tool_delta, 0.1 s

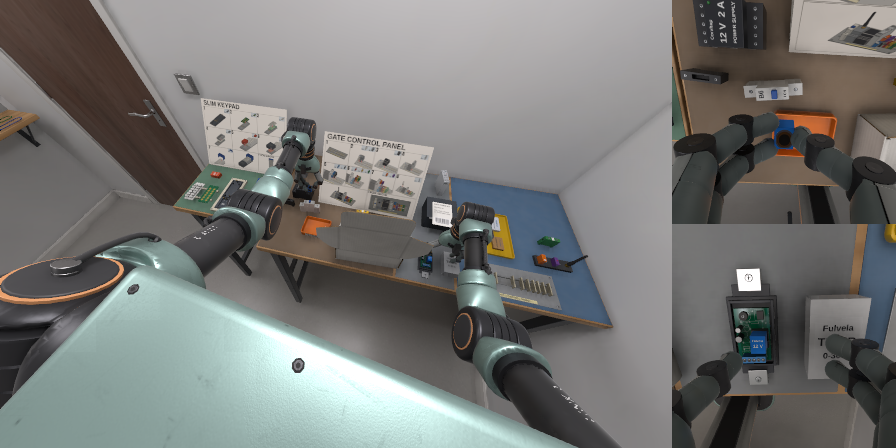R 374 722 355, 0 100 0, 98 0 -21, 65, tips 0 -42 145, 12 40 146, -12 41 146. L -100 626 595, 0 100 0, 97 0 -24, 8, tips 0 13 145, 12 -12 145, -12 -12 146. Base. Camera 1695, 0 83 56, 100 0 0

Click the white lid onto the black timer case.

R501525500500500501501t500499500i500500500m500500500 L500500500500500500492t500475487i500522488m500525486 B500500500
